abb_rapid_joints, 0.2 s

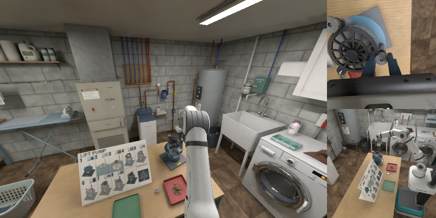R joints 23 40 76 0 63 -20, 646 -248 207, 0 0 -100, -5 -100 0, 26. Torso joints 592. Base. Camera 11 121 780, 87 -29 -39, -32 -95 0
MoveAbsJ [22.9,40.4,76.1,0.0,63.4,-20.1], vmax, fine, tool0;
g_MoveTo 25.7;
Set_torso [591.8];
Set_base [0.0,0.0,0.0];

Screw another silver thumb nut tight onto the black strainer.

MoveAbsJ [22.9,40.4,76.1,0.0,63.4,8.9], vmax, fine, tool0;
g_MoveTo 0.0;
Set_base [0.0,0.1,0.0];
